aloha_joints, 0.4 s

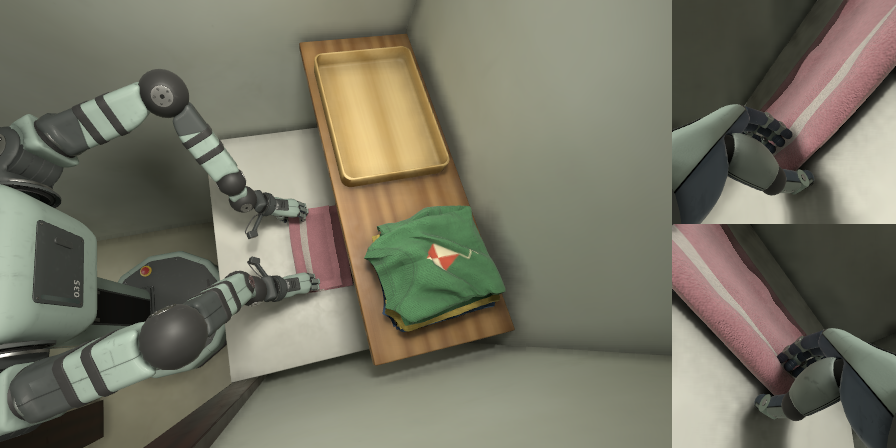R joints 111 -5 23 97 26 32 8, 567 -77 18, 17 0 -99, 98 2 17, 42, tips 13 12 104, 17 67 105, 3 67 105, -11 67 102. L joints 103 20 39 98 24 38 -25, 576 122 17, 17 -1 -98, -98 8 -17, 42, tips 13 -12 105, 18 -67 106, 4 -67 105, -11 -67 102. Torso joints 689. Base. Camera 539 -209 965, 16 29 -94, 97 -22 10
[1.798, 0.352, 0.677, 1.710, 0.420, 0.655, -0.444, 0.52, 0.013, -0.012, 0.105, 0.018, -0.067, 0.106, 0.004, -0.067, 0.105, -0.011, -0.067, 0.102, 1.937, -0.094, 0.397, 1.693, 0.451, 0.565, 0.138, 0.52, 0.013, 0.012, 0.104, 0.017, 0.067, 0.105, 0.003, 0.067, 0.105, -0.011, 0.067, 0.102, 0.689, 0.000, 0.000, 0.000]

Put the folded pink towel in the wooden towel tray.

[1.792, 0.347, 0.675, 1.696, 0.414, 0.647, -0.449, 0.39, 0.013, -0.017, 0.105, 0.018, -0.060, 0.106, 0.004, -0.062, 0.105, -0.011, -0.062, 0.102, 1.936, -0.093, 0.395, 1.685, 0.446, 0.558, 0.132, 0.40, 0.013, 0.017, 0.104, 0.017, 0.062, 0.105, 0.004, 0.063, 0.105, -0.011, 0.062, 0.102, 0.688, 0.000, 0.000, 0.000]
